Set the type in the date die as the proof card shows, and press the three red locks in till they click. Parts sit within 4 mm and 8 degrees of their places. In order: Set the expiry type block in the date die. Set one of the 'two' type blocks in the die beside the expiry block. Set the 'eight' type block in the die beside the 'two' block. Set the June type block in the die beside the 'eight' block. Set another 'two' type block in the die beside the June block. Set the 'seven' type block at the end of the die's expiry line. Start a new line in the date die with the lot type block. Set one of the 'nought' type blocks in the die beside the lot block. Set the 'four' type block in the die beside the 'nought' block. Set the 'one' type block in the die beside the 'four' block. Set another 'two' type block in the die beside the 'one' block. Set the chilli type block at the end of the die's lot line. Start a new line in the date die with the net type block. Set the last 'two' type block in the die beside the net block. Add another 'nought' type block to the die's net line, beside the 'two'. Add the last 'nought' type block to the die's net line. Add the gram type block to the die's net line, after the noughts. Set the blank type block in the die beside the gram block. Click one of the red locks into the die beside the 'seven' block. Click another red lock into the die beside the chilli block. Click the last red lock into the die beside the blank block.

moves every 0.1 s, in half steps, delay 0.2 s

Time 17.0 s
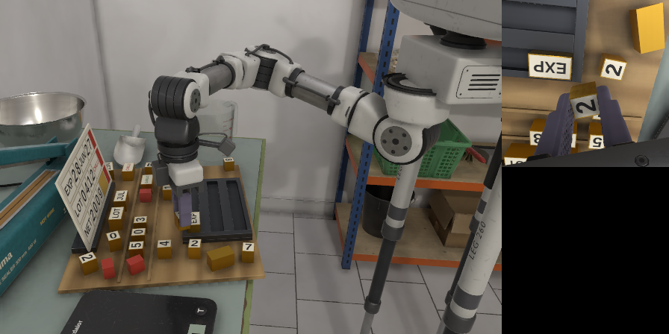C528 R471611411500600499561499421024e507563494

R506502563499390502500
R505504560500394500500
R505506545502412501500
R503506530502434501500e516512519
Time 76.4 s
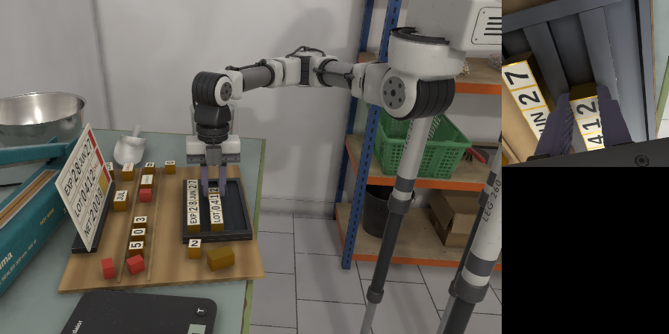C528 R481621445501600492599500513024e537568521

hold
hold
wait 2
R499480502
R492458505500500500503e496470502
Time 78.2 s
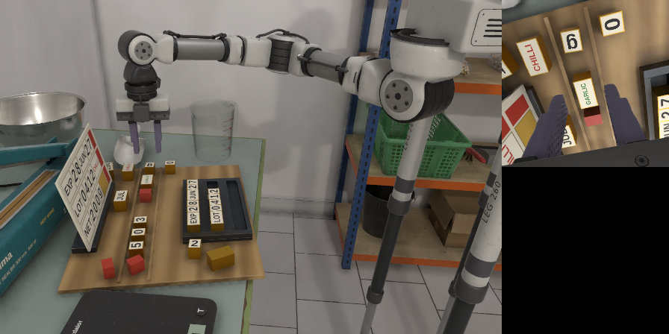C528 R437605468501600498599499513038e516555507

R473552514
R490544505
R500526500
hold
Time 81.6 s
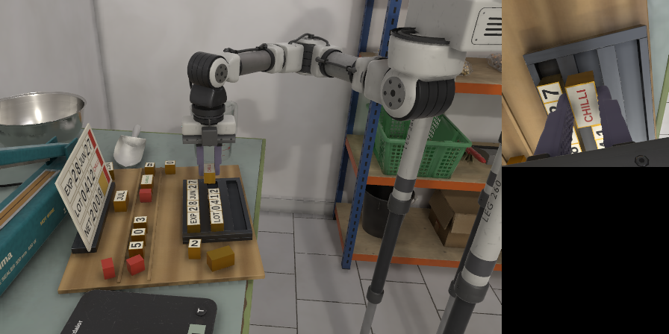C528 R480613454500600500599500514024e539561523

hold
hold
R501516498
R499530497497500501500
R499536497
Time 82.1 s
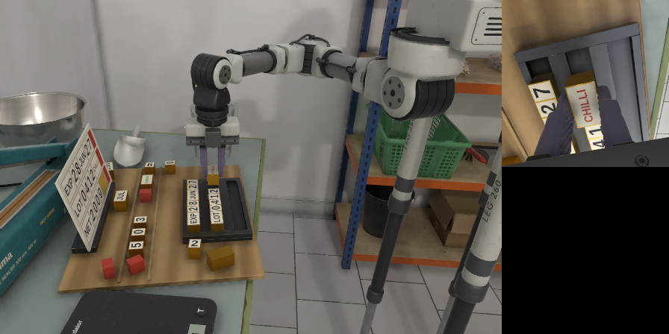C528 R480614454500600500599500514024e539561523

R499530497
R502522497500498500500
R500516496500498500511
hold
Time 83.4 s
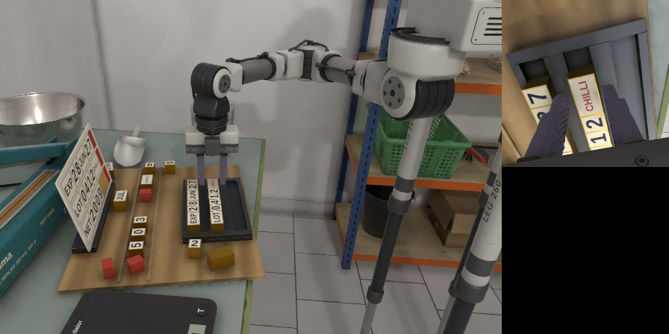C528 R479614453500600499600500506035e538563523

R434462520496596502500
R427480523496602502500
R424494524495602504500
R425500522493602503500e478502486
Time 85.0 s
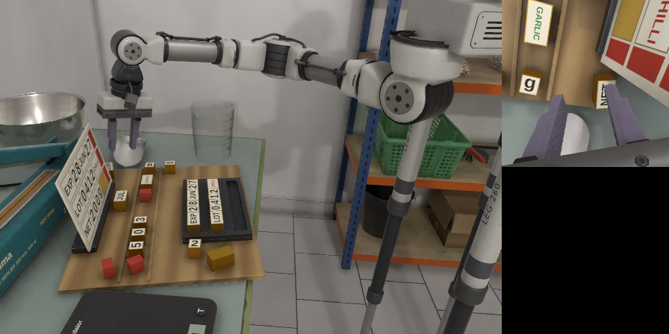C528 R422605471483598494413482455038e516559507

R463546510e485524482
R482550506e495524492
R493540500e498518496
R500522500
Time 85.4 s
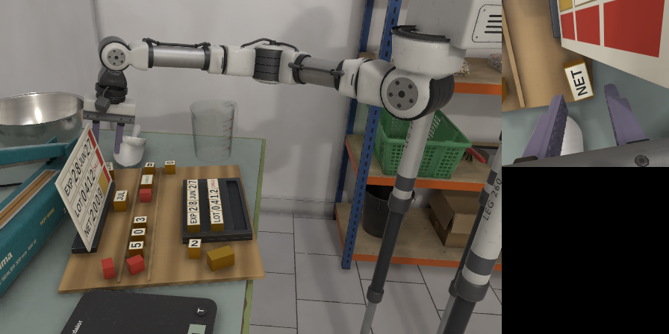C528 R414612473481598493407480469038e512563502

hold
hold
hold
R502516497
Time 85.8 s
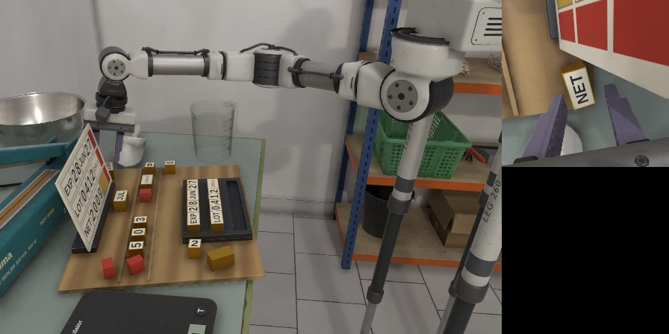C528 R414615473481598493407480469038e512564502

R501532494500498500500
R500538496
R499530497499498502476
R500520500
R502512501500500500500
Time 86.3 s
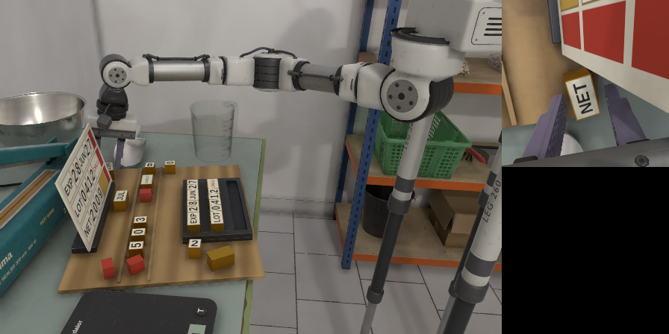C528 R414620473481598493407480468038e513568502

hold
hold
hold
hold
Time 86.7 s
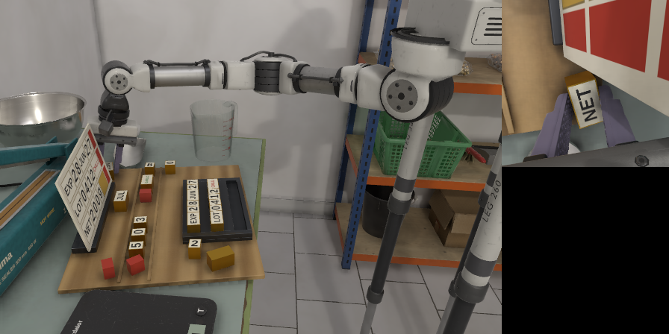C528 R415622473481598493408479468024e513568502

hold
hold
R498482499
R500462500
R508444503e507468511
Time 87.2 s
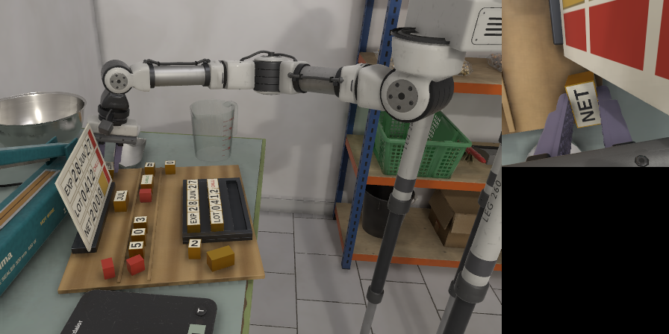C528 R414622473481598493408480468024e513568502

R524444508
R549462512
R573484512500496500500
R588498502504478500500e564506556
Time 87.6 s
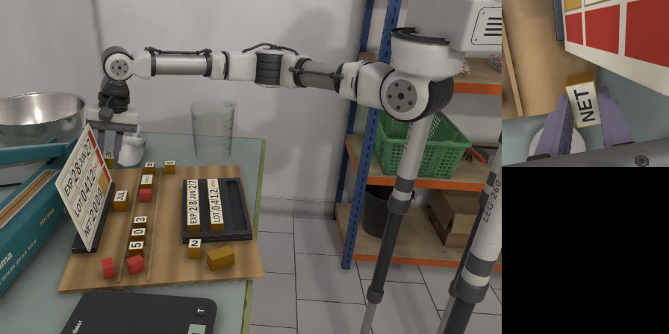C528 R417612473480598493408479468024e516563507

R593498490510456499500e558496547
R595500476513434498500e551496539
R593500468515418498500e542492531
R591500460517408496500e535490524
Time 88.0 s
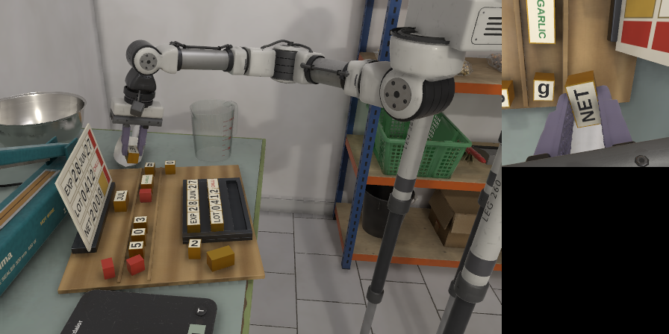C528 R434611473481598494416481450024e528563517

R587500455517406496500e522492514
R584500448514406497500e519488512
R581502444512406496500
R578500442512406496500
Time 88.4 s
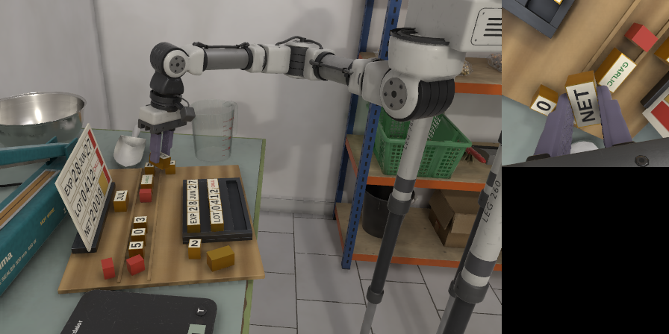C528 R452611465487599495461490409024e534562521

R574498437512406496500e493492496
R573500435509406496500e488486493
R571500434508408495500
R572500434506408494500
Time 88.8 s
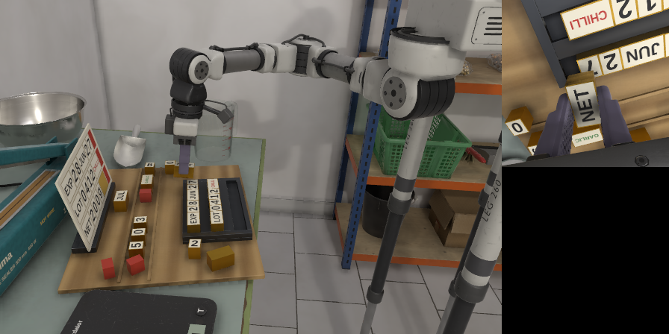C528 R467611453492600497524499403024e534560521

R568498432504408493500
R566500431504406493500e464494475
R566500431504406493500e460492473
R564502431501408494500e457496467
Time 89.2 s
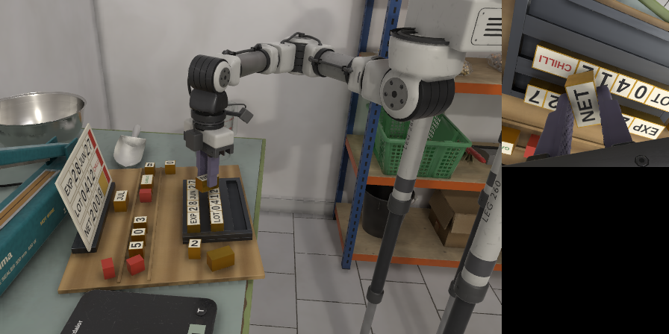C528 R481611440498600498578500437024e529559517

R559504435500410493500e457502467
R545506450500426493500
R531506465499444494500
R513500482498470496500
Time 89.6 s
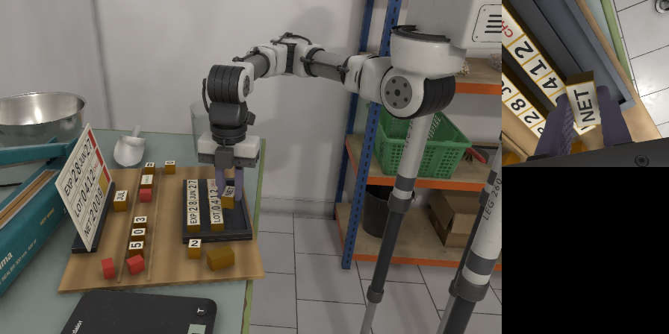C528 R494612426503600500600497495024e520559511

hold
R500500500
hold
hold
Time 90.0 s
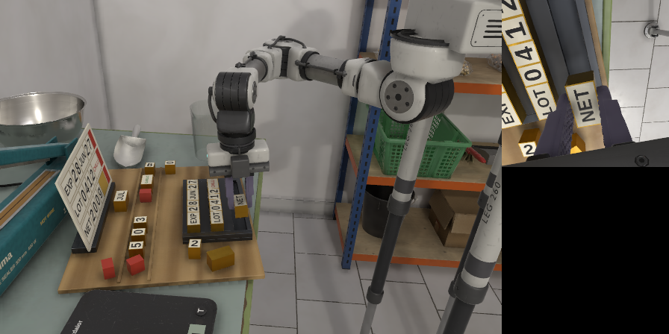C528 R496613423506600500599494514024e519560509

R499516497501500510500
R500530496502500515500
R500536496502500513500
R499530497
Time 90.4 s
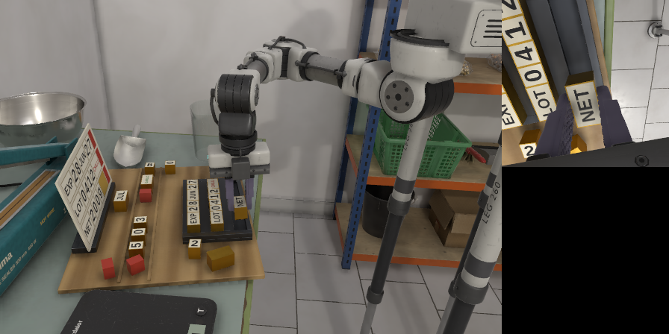C528 R496616422500600501599500514024e519561509

R500524496
R502516497500500500511
R502508497
hold
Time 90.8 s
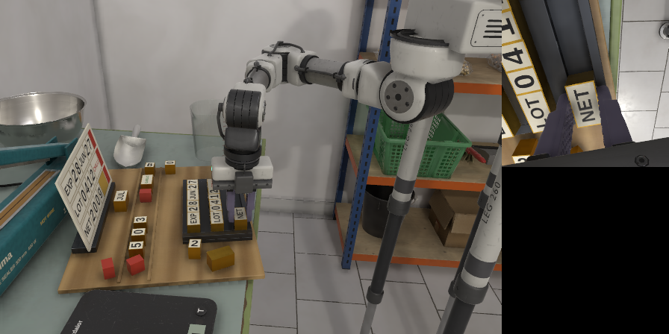C528 R496621422498600502599502514024e519563509

hold
hold
hold
R499480502500502500500
R497460498500508500500e497474501
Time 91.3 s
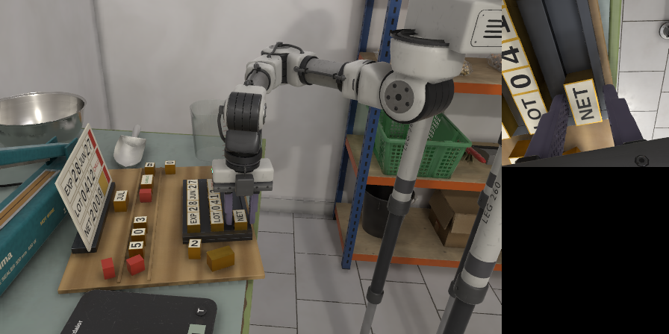C528 R497621421498600501599502514035e518563509

R486448489500534500500e486470489
R476454478500566500500e474474477
R464472464498592499500e464488464
R455488456498604499500e459490456
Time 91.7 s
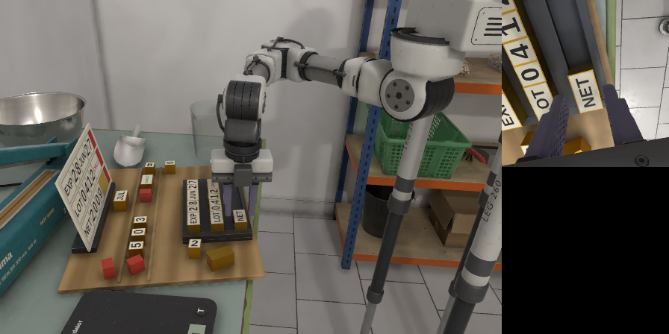C528 R495613420498600501600502499035e516559507

R449498450498610499500e456494449
R449502450498612499500e459496449
R451510451498612499500e463506449
R453514454498608499500e469508455
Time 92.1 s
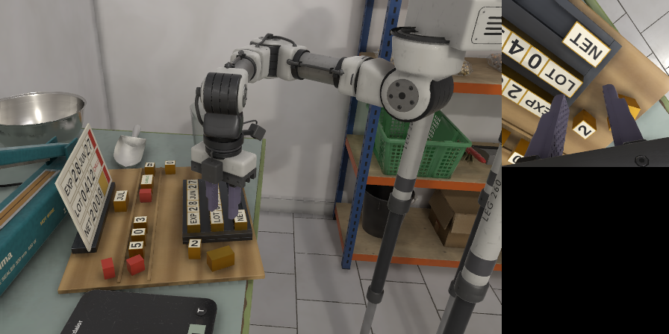C528 R486611411499600501574501433035e508557497

R465520465498590499500e477510465
R477518476500568500500
R488514488500538500500
hold
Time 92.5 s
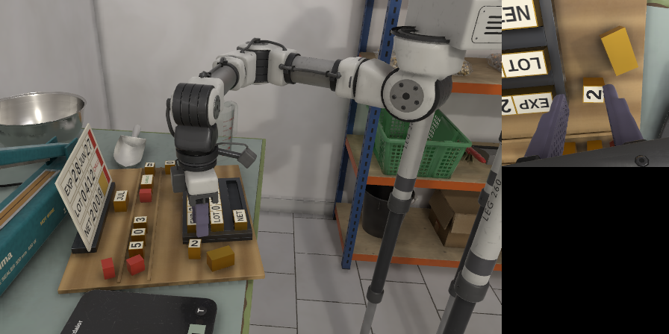C528 R478614403500600500516500401035e502559489

hold
hold
hold
R501518498500502500500
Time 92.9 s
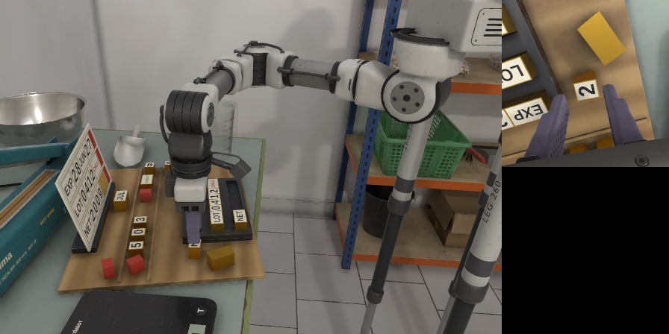C528 R477615402500600500505500400035e502559489

R501534498500504500500
R501540498
R500532500500500500479
R500520500
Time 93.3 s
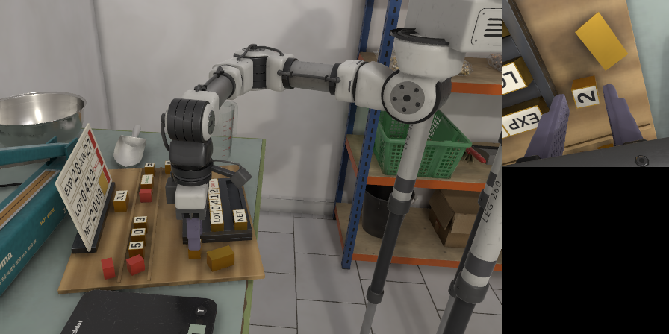C528 R477620402500600500503500400035e502562489

R500510500
R500504500
hold
hold
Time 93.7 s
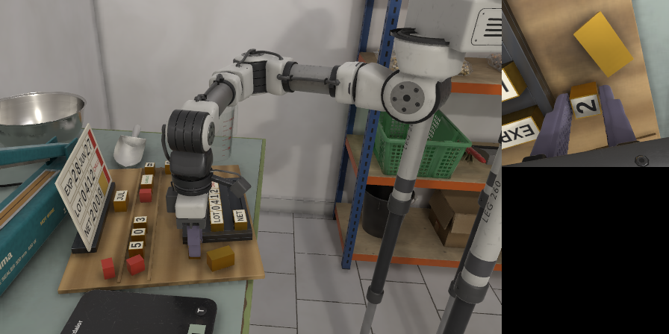C528 R477623402500600500503500400024e502564489

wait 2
R500482500
R502460504500492500500e501474506
R512442519499464502500e510466518
R522442537499434502500
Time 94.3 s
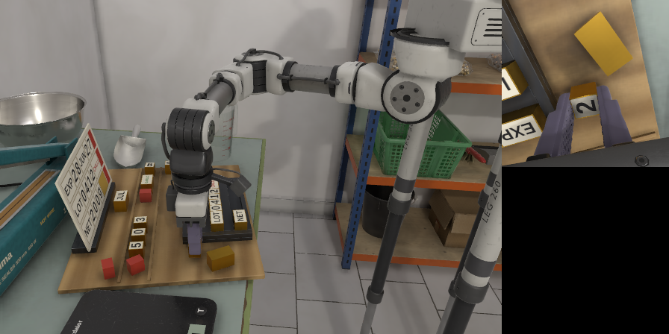C528 R477619402500600500505500400024e502562489

R534462556500408500500e536486555
R541484567500394500500e547494564
R546498573500388500500e555500567
R547500576500388500500e563504569
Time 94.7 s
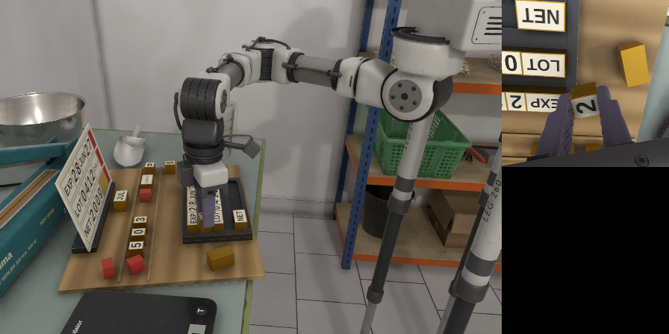C528 R483611412500600500558500419024e509558499

R545502575500388500500e567506567
R544504569500390500500e566508560
R535506554500408500500e554508543
R523504535500432500500e537504528
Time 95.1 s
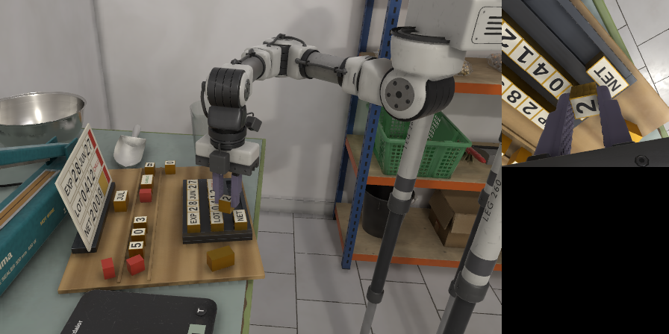C528 R492612427500600500598500482024e522560512

R511506516500462500500
hold
hold
hold
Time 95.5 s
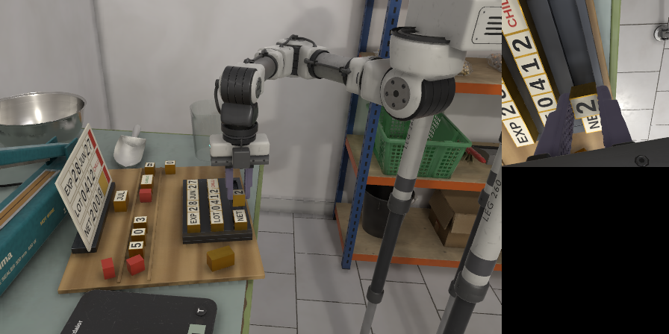C528 R495613431500600500599500514024e527560516

R498514499502500501500
R499528497
R500536496
R500530496
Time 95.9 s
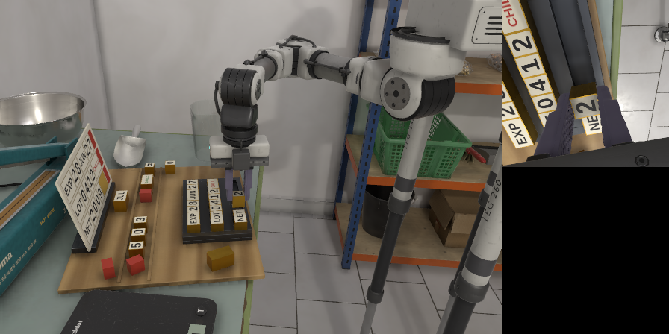C528 R495615431500600501599500514024e527561516

R500524496
R500516496500500500511
R499508497
hold
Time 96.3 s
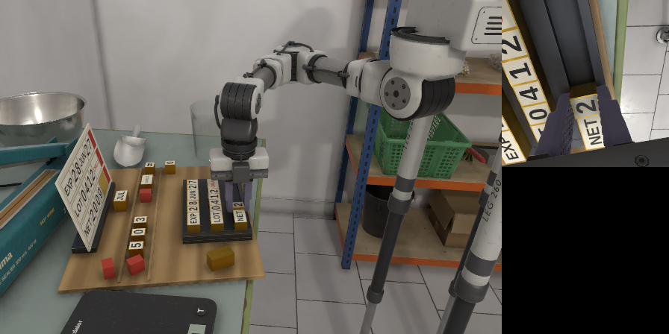C528 R495621431500600501599500514024e526564515

R501502498
hold
R500500500
hold
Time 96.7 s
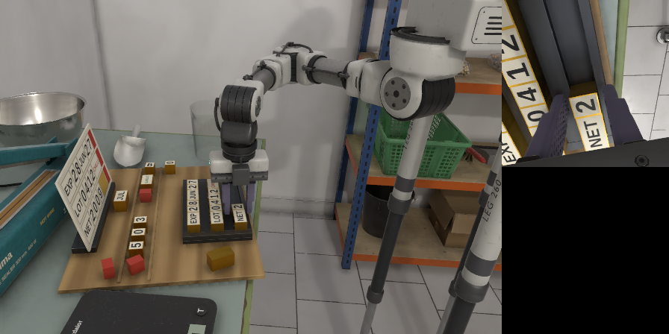C528 R495621430500600501599500514035e526564515

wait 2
R498480499
R492464497500500500503
R472462488
R445476475e461482471
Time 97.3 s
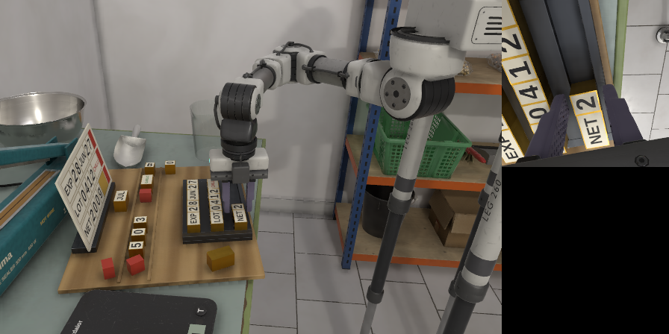C528 R495617430500600501599500514035e526563515

R413490463e442484450
R392498454e435492441
R383502449e430498426
R380502447e433498421
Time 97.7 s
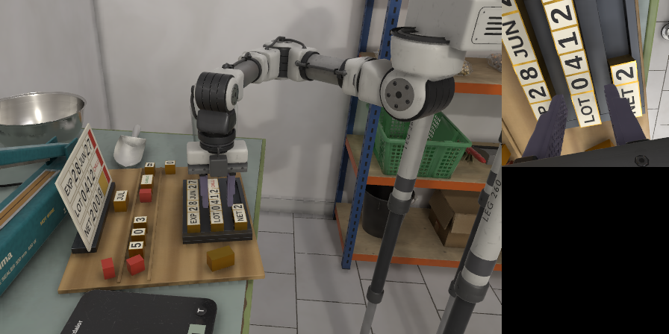C528 R479614424500600501599500514038e516560506

R382502448e439498420
R389506451499500502500e447500422
R414508461e462504439
R440504475e475500456
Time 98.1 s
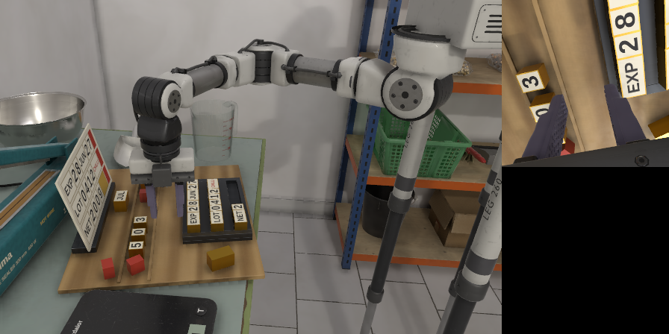C528 R456615413501600501599499514038e503560490

R471504489e488498478
hold
R498500499
hold
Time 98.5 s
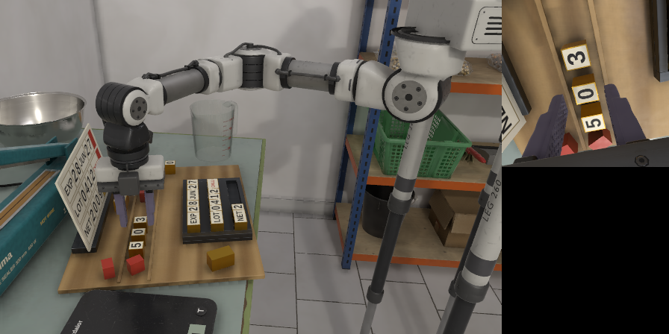C528 R448615410500600500599500514038e500560485

hold
R501516498
R501532498
R502538497
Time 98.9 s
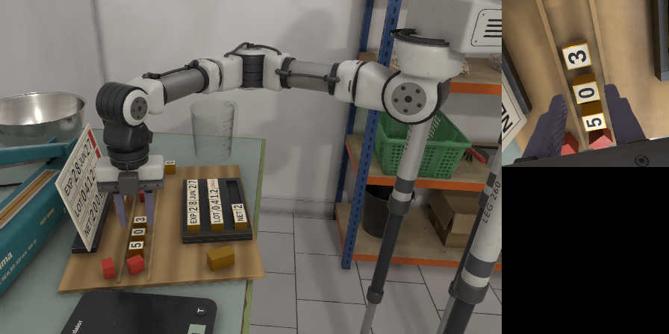C528 R448616410500600500599500514038e500560485

R501530498500500500476
R500520500
R500512500
hold
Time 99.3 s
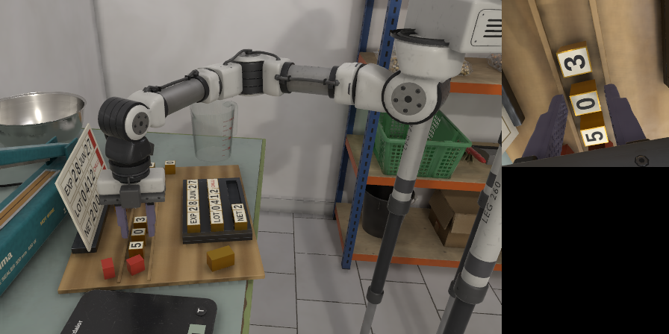C528 R449622409500600500599500514038e500564484

hold
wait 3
R502480501
R507460504
R527444517e514472527
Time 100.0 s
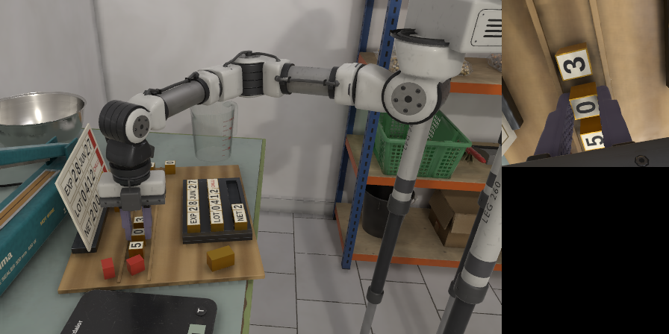C528 R449623409500600500599500514024e500564484

R554446534e528470550
R582462553e547480576
R604484564e561494587
R615496569
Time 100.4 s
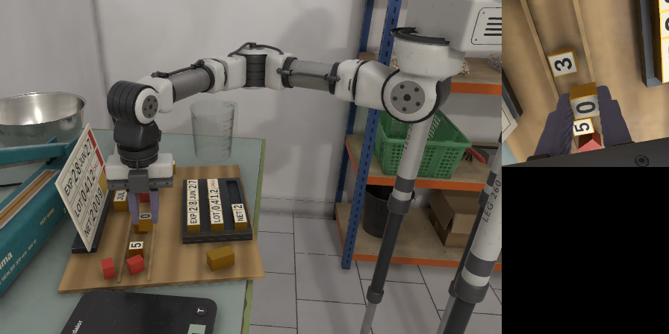C528 R456613414499600500599501514024e505559493

R618500571
R617504570e584510580
R608506564e585508571
R584506550e571504556
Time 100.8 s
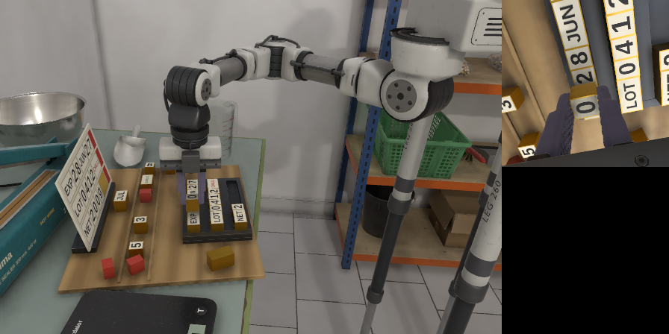C528 R478612427499600500599501514024e521560511

R557506533e549502535
R530504516
hold
R502502501
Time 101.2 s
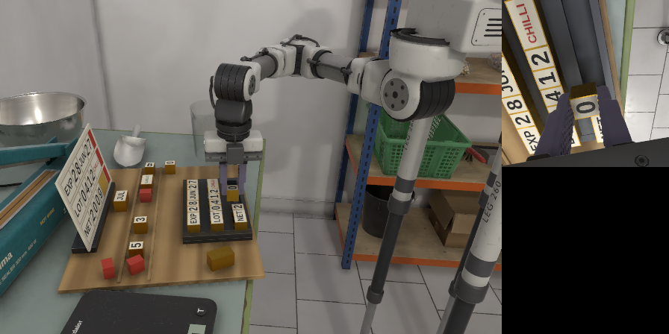C528 R494613436500600500599500514024e531560519

hold
hold
hold
R501514498497502501500
R501526498
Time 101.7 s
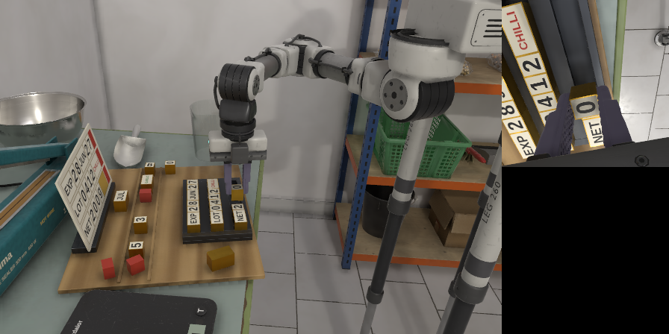C528 R494613437500600500599500514024e532560519

R501532498
R499528497
R500524496
R500518496500500500511
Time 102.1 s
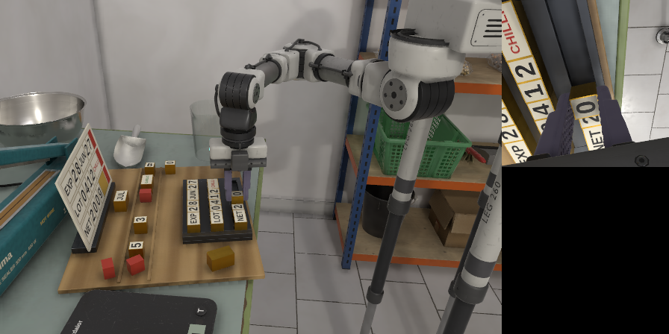C528 R494619436500600499599500513024e532564519

hold
hold
hold
R500500500
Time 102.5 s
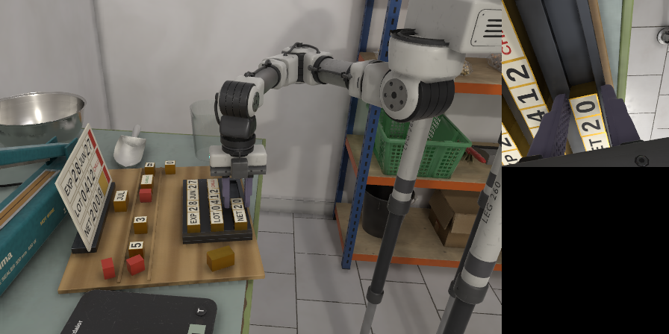C528 R494621436500600499599500513035e532565519

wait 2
R499480502
R494464506500500500503
R479462522
R458476542
R436490566e526486516
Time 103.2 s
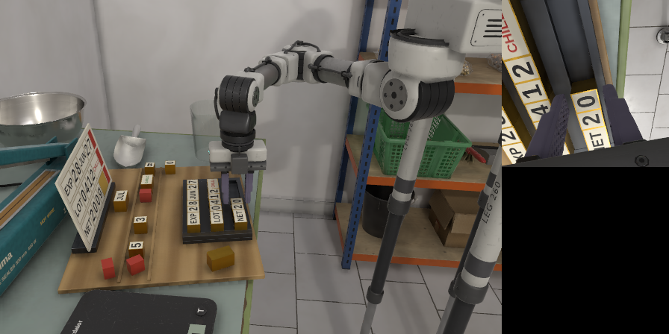C528 R494616437500600499599500513035e532563520

R419498582
R414500590
R411502591
R410500593502498501500e500494500
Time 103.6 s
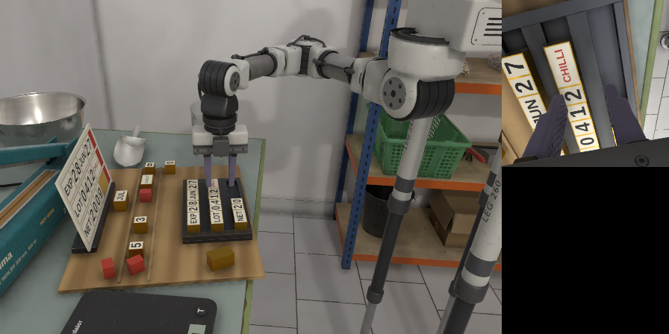C528 R480614450500600499599500513038e537561522

R410502593e491492495
R412502589e487492494
R418506583e483496489
R436508566
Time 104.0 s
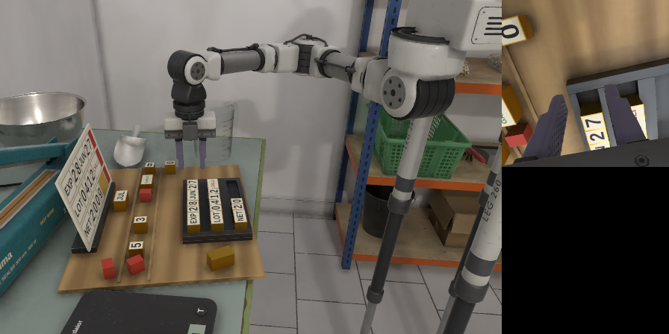C528 R463614469501600499599499514038e536560522

R456502545
R480506521
hold
R498500499
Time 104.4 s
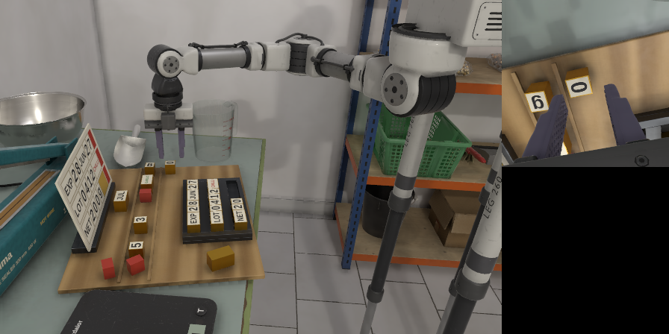C528 R452615481501600499599499514038e533561520

hold
hold
R501518498
R501534498
